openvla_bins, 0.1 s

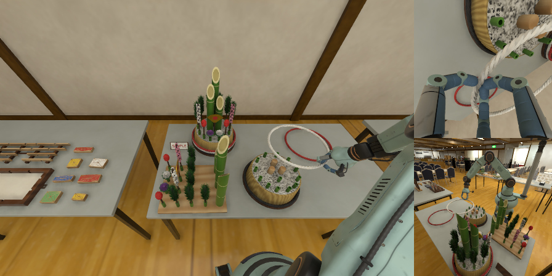R 547 118 741, -16 37 91, -39 -87 29, 6, tips 0 -18 132, 6 6 133, -5 5 133. Base. Camera 817, 0 -68 -73

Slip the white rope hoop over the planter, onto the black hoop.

115 137 118 130 118 120 20 128 128 128 128 128 128 128 128 128 128 128 128
